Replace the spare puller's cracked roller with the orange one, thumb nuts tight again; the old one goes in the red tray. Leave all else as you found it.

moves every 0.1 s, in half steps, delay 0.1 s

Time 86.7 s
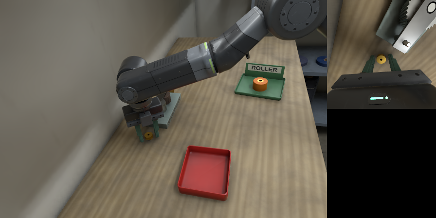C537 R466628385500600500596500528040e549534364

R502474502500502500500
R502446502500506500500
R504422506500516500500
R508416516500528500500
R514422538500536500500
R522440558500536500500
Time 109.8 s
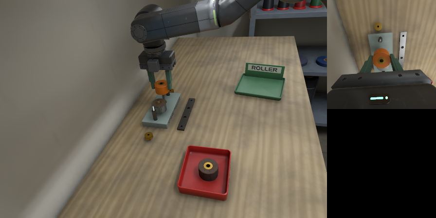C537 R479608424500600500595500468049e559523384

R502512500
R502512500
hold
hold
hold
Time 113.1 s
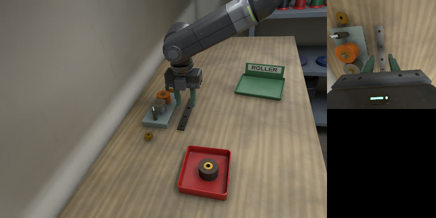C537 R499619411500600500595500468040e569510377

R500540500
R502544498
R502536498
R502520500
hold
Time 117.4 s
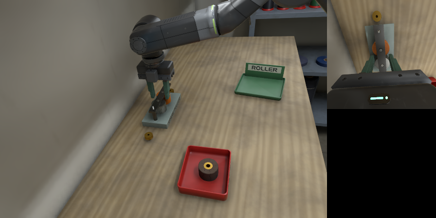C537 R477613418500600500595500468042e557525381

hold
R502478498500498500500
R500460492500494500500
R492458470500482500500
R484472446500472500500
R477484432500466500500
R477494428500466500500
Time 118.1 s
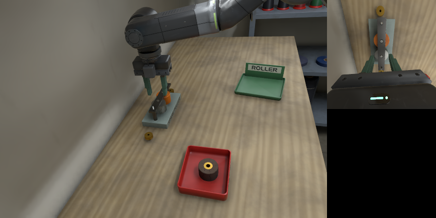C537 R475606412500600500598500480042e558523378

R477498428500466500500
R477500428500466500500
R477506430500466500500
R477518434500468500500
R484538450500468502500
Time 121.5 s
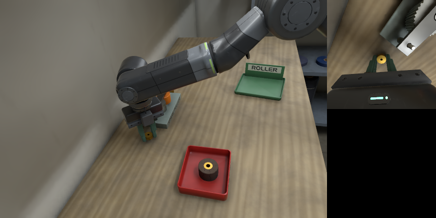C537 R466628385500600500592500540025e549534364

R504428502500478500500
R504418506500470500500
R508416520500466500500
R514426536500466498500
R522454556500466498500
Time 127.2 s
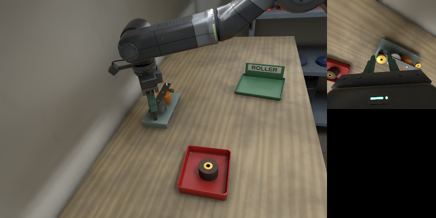C537 R471610401500600500471500596035e556525372

R504500500500390500500
R504498500500390500500
R502496500500388500500
R502498500500388500500
R502500500500388500500
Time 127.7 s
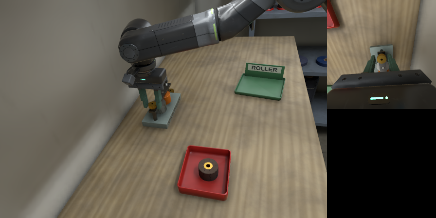C537 R472610401500600500403500523035e556524372

R502498500500390500500
R502498500500390500500
R502498500500388500500
R502498502500388500500
R502498502500390500500
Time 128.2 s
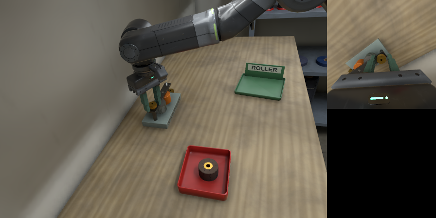C537 R472610401500600500431500427035e556524372

R502498500500390500500
R502498500500388500500
R502498500500388500500
R502498500502390500500
R502498500502390500500
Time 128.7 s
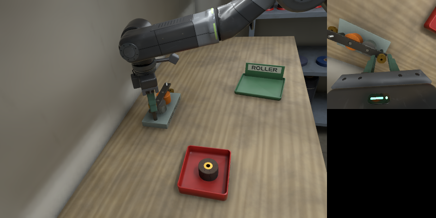C537 R471610401500600500528500404035e556524372

R502498500500388500500
R502498500500388500500
R502498500500390500500
R502498500500390500500
R504500500500388500500
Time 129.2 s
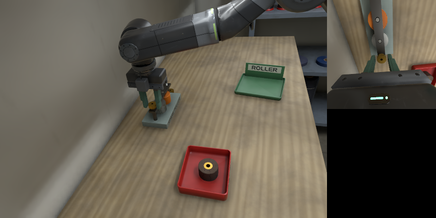C537 R471610401500600500597500476035e556524372

R504500500502388500500
R502498500502390500500
R502496500500392500500
R502498500500408500500
R502498500500432500500
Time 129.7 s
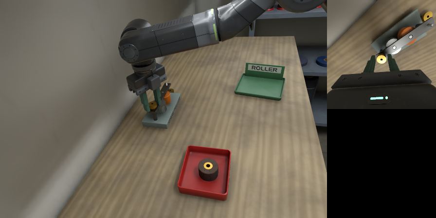C537 R472610401500600500570500572035e556524372

R502498500500462500500
hold
hold
R502498500500500500465
hold
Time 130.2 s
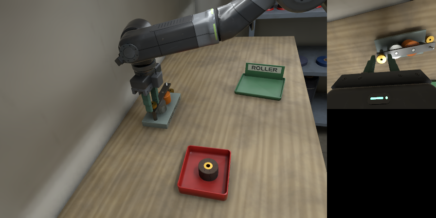C537 R472610401500600500543500590035e556524372

hold
hold
hold
hold
R502498500500548500500
R502498500500594502500
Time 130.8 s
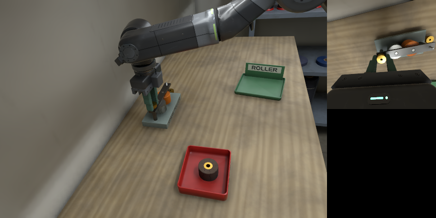C537 R472610401500600500543500590025e556524372

R502498500500610502500
R502498500500610500500
R502498500500610500500
R502498500500612502500
R502498500500612502500
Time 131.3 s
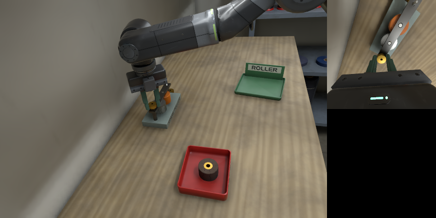C537 R472610401500600500599500516025e556525372

R502500500500612502500
R502498500500610502500
R502498500500610502500
R502498500500612502500
R502498500500612500500
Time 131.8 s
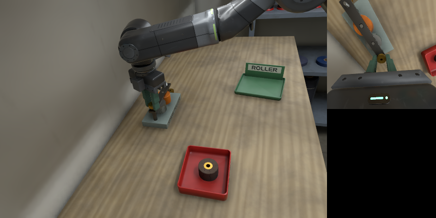C537 R471610401500600500563500423025e556524372

R502498500500612500500
R502498500500610502500
R502498500500610502500
R502498500500612500500
R502498500500612500500
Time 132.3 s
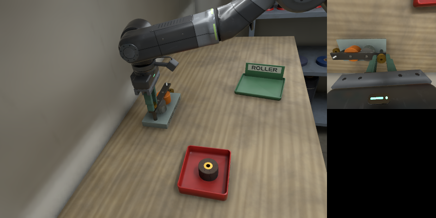C537 R471610401500600500465500406025e556524372

R502498500500610502500
R502498500500610500500
R502500500500612500500
R502498500500612502500
R502498500500612502500
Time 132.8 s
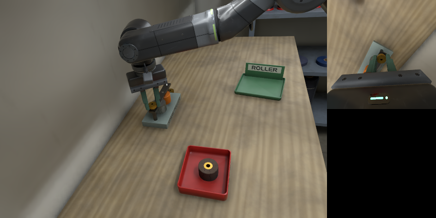C537 R472610401500600500401500483025e556525372

R502498500500612502500
R502498500500610502500
R502498500500610502500
R502500500500608502500
R502498500500592500500
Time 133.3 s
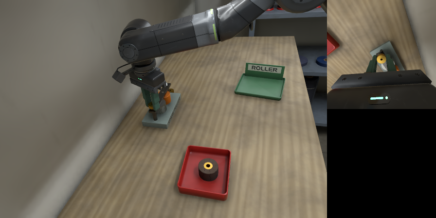C537 R472610401500600500436500577025e556525372

R502498500500570500510
R502498500502538500500
hold
R502498500500502500500
hold
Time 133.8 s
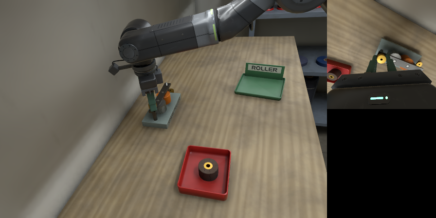C537 R472610401500600500484500599031e556525372

hold
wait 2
R502500500500454502500
R502498500500406500500
R502498500500390500500
R502498500500390500500
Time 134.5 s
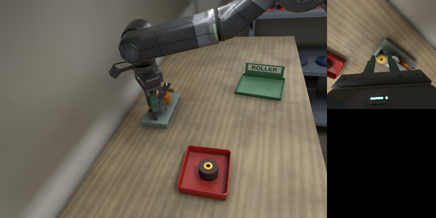C537 R472610401500600500452500588035e556525372

R502498500500388500500
R502498500500388500500
R502498500500390500500
R502498500500390500500
R502498500500388500500
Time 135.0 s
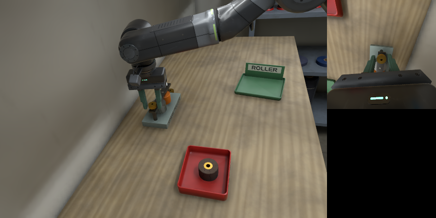C537 R471610401500600500400500503035e556524372

R502498500500388500500
R504498500500390500500
R504498500500390500500
R502498502500388500500
R500498502500388500500
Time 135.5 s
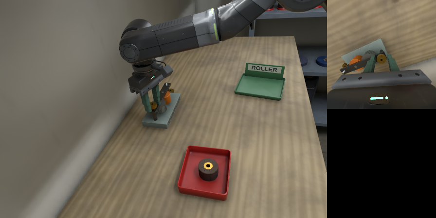C537 R472610401500600500447500415035e556524372

R502500500500390500500
R502500500502390500500
R502498500502388500500
R502498500500388500500
R502498500500390500500
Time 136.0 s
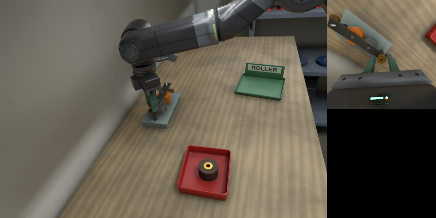C537 R471610401500600500548500412035e556525372

R502498500500390500500
R502498500500388500500
R504498500500388500500
R504498500500390500500
R502498500500390500500
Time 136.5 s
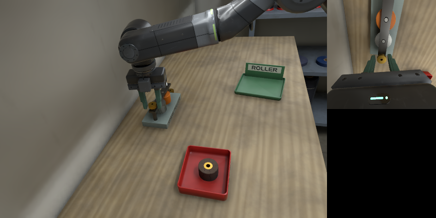C537 R472610401500600500600500497035e556525372

R502498500500388500500
R502498500500392500500
R502498500500410502500
R502498500500432502500
R502498500500462500500
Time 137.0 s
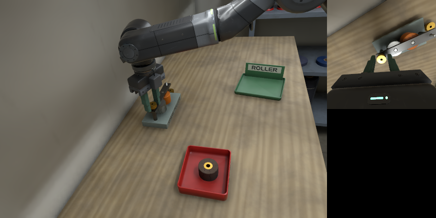C537 R472610401500600500558500581035e556524372

R502498500500486500500
hold
R502498500500500500465
hold
hold
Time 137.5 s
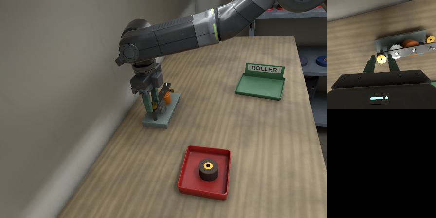C537 R472610401500600500543500590035e556524372

hold
hold
hold
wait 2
R502498500500548500500
R502498500500594500500
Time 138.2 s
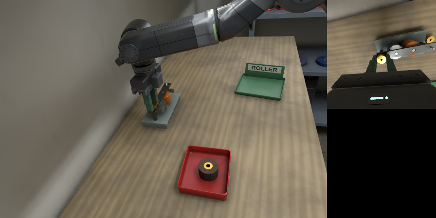C537 R472610401500600500543500590026e556525372

R502498500500610500500
R502498500500610500500
R502498500500610502500
R502498500500612500500
R502498500500612500500
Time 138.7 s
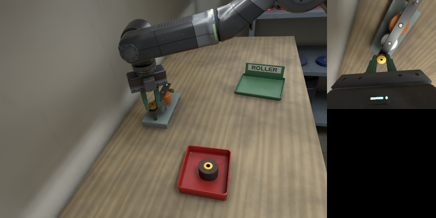C537 R472610401500600500599500516026e556525372

R502498500500612500500
R502498500500610500500
R502498500500610500500
R502498500500612500500
R502498500500612500500
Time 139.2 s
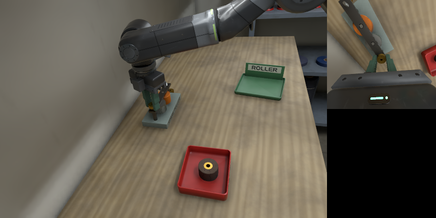C537 R472610401500600500563500423026e556525372

R502498500500612500500
R502498500500610500500
R502498500500610500500
R502498500500612500500
R502498500500612500500
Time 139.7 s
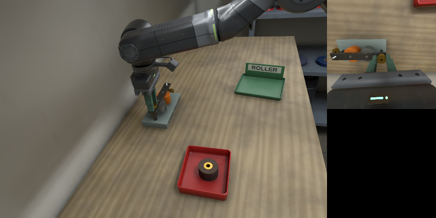C537 R472610401500600500465500406026e556525372

R502498500500612500500
R502498500500610500500
R502498500500610500500
R502498500500612500500
R502498500500612500500
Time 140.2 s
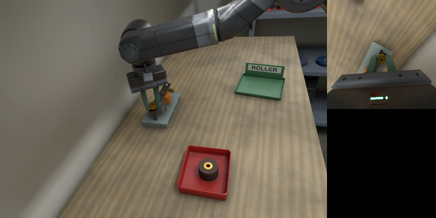C537 R472610401500600500401500483026e556525372

R502498500500610500500
R502498500500610500500
R502498500500612500500
R502498500500608500500
R502498500500592500500
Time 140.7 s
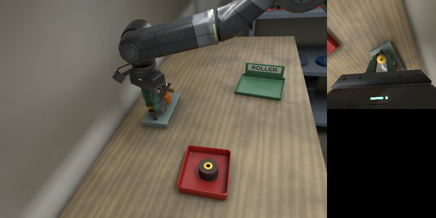C537 R472611401500600500436500577026e556525372

R502498500500570500510
R502498500500538500500
R502498500500512500500
hold
hold
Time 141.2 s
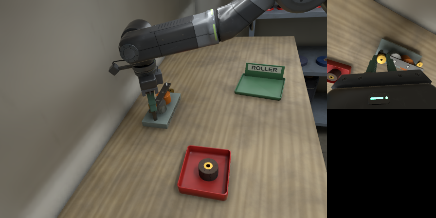C537 R472611401500600500484500599026e556525372

hold
hold
hold
R502498500500454500500
R502498500500408500500
R502498500500390500500
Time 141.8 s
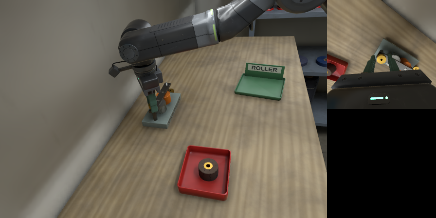C537 R471610401500600500461500592036e556525372

R504498500500390500500
R504498500500390500500
R502498500500388500500
R502498500500388500500
R502498500500388500500
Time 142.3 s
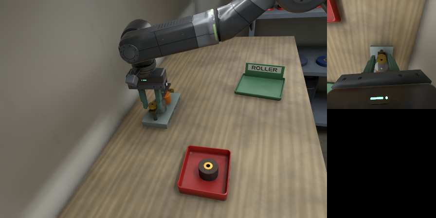C537 R472610401500600500401500513036e556525372

R502498500500390500500
R502498502500390500500
R502498502500388500500
R502498500500388500500
R502498500500390500500
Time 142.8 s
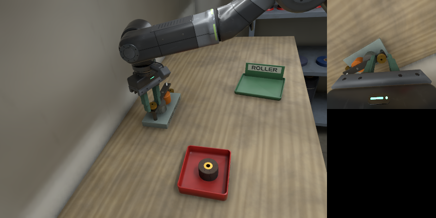C537 R472610401500600500439500421036e556524372

R502498500500390500500
R502498500500388500500
R502500500500388500500
R502500500500390500500
R502498500500390500500
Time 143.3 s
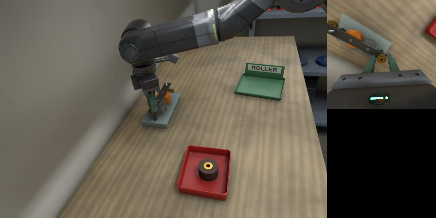C537 R471611401500600500538500408036e556525372

R502498500502388500500
R502498500502388500500
R502498500500390500500
R502498500500390500500
R504498500500388500500
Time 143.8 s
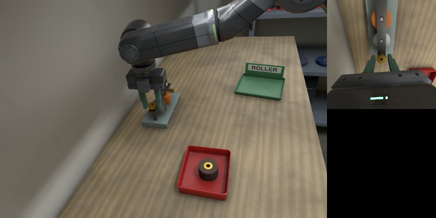C537 R471611401500600500599500486036e556525372

R504498500500388500500
R502498500500390500500
R502498500500392500500
R502498500500408500500
R502498502500432500500
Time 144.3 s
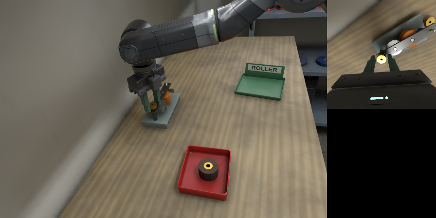C537 R472611401500600500563500577036e556525372

R502498502500462500500
R502498500
hold
R502498500500500500464
hold
hold
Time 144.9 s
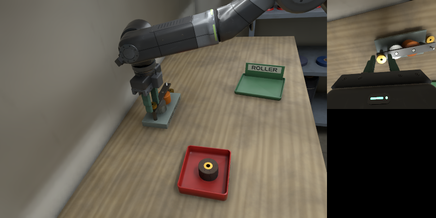C537 R472610401500600500543500590036e556525372

hold
hold
hold
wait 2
R502498500500548502500
R502498500500594502500
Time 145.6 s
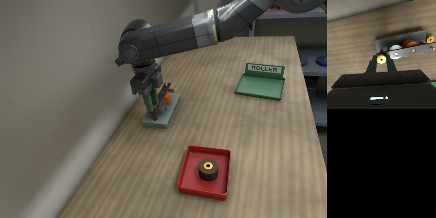C537 R472610401500600500543500590026e556525372

R502498500500610500500
R502498500500610500500
R502498500500610502500
R502498500500612502500
R502498500500612502500
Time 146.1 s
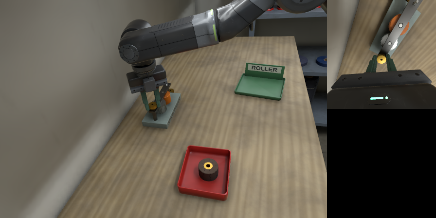C537 R472611401500600500599500516026e556525372

R502498500500610502500
R502498500500610502500
R502498500500612502500
R502498500500612502500
R502498500500612502500
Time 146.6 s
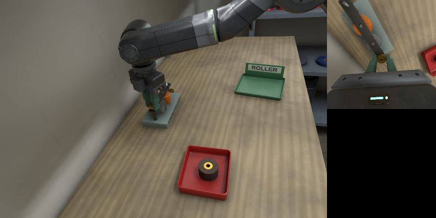C537 R472611401500600500563500423026e556525372

R502498500500612500500
R502498500500610500500
R502498500500610500500
R502498500500612500500
R502498500500612500500
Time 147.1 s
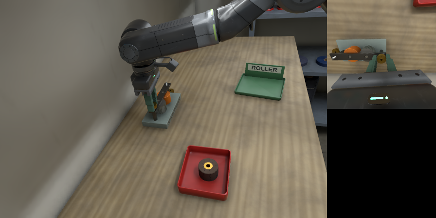C537 R472611401500600500465500406026e556525372

R502498500500610500500
R502498500500610500500
R502498500500612500500
R502498500500612500500
R502498500500612500500
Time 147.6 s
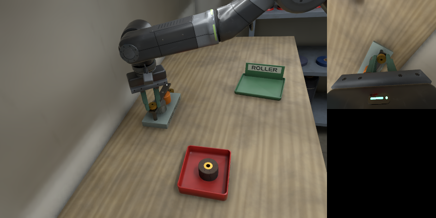C537 R472611401500600500401500484026e556525372

R502498500500612500500
R502498500500610500500
R502498500500610500500
R502498500500608500500
R502498500500592500500
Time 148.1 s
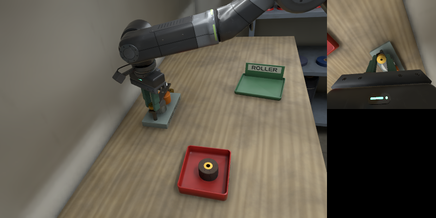C537 R472611401500600500436500577026e556525372

R502498500500570500510
R502498500500538500509
R502498500500512500500
hold
hold
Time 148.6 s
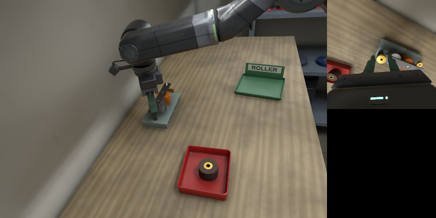C537 R471611401500600500484500599036e556525372

hold
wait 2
R502498500500454500500
R502498500500408500500
R502498500500390500500
R504498500500388500500
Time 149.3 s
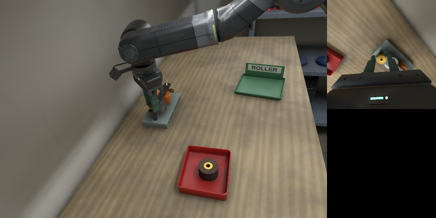C537 R471611401500600500443500582035e556525372

R504498500500388500500
R502498500500390500500
R502500500500390500500
R502500500500388500500
R502498500500388500500
